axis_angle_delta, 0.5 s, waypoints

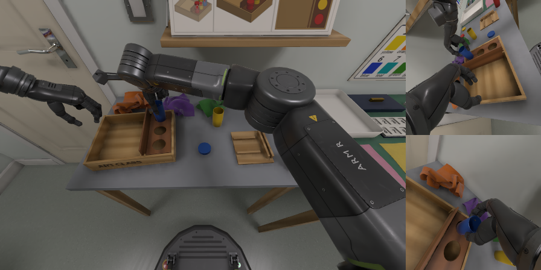R 577 176 114, -3 -2 -100, 99 13 -3, 36, tips 15 18 125, 23 69 125, 6 69 125, -10 43 56, -22 42 51. L 478 374 141, 0 0 -100, -42 91 0, 35, tips 15 -22 124, 24 -71 125, 6 -72 125, -10 -40 66, -22 -39 59. Base. Head 0 42. Camera 163 3 469, 62 0 -79, 0 -100 0

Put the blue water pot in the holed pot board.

right position: 0.0 0.0 -1.3; gripper: 2.1; thumb: 0.0 1.6 -0.2; index: -0.1 -0.5 -0.1; middle: 0.0 -0.9 -0.3; ring: 0.0 -0.1 0.0; little: 0.0 0.0 0.0
left rotation: 0.97 -0.20 -0.10 0.1; gripper: 3.5; thumb: 0.0 0.1 0.0; ring: 0.0 0.0 0.0; little: 0.0 0.0 0.0
base: 0.0 0.0 0.0
